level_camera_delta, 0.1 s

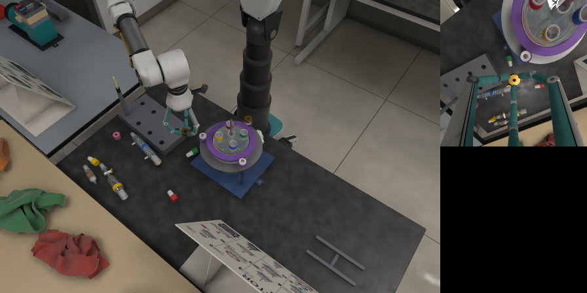R -142 946 717, 0 100 0, -14 0 -99, 22, tips 0 -16 199, 16 10 199, -15 9 199. Base. Camera 1130, -2 82 57, 100 2 0

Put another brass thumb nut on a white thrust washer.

R551478494500457500486t500515495i481489493m518487492 B500500500
